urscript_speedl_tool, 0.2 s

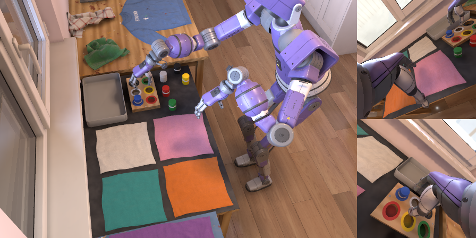R -188 1297 1262, -1 100 0, -96 -1 -28, 52, tips 15 13 124, 24 81 126, 6 80 126, -10 40 66. L 131 1211 1025, 0 100 0, 96 0 28, 96, tips 15 12 123, 21 -106 124, 4 -106 125, -12 -107 122. Base. Camera 1392, 0 78 63, 100 1 0

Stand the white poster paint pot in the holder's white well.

speedl(in_tool([-0.095, -0.124, 0.000, 0.00, 0.00, 0.00]), a=5) # right
rq_move(116) # right
set_thumb([0.000, 0.000, 0.000]) # right
set_index([0.000, 0.000, 0.000]) # right
set_middle([0.000, 0.000, 0.000]) # right
set_ring([0.000, 0.000, 0.000]) # right
speedl(in_tool([0.000, 0.000, 0.000, 0.00, 0.00, 0.00]), a=5) # left
rq_move(0) # left
set_thumb([0.000, 0.000, 0.000]) # left
set_index([0.000, 0.000, 0.000]) # left
set_middle([0.000, 0.000, 0.000]) # left
set_ring([0.000, 0.000, 0.000]) # left
set_base([0.000, 0.000, 0.00])
